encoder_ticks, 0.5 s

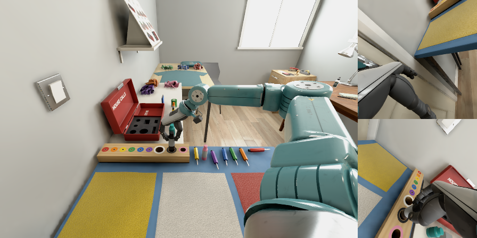R joints -34 94 36 105 101 -47 -17, 471 -418 963, 0 -1 -100, 86 50 -1, 20, tips 15 28 124, 21 63 125, 4 64 125. L joints -3 4 -36 144 -24 -99 24, 330 107 849, 0 0 -100, -100 0 0, 96, tips 15 12 123, 21 -106 124, 4 -106 125. Torso joints 280. Base. Head -50 32. Camera 136 -68 1357, 55 -65 -53, -77 -64 0
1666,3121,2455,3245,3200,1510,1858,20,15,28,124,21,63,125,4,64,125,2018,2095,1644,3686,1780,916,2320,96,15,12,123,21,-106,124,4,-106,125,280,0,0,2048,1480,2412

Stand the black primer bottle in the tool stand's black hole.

1652,3129,2444,3238,3205,1535,1848,5,15,39,121,21,57,123,5,58,123,2018,2095,1644,3686,1780,916,2320,96,15,12,123,21,-106,124,4,-106,125,280,0,0,2048,1482,2413
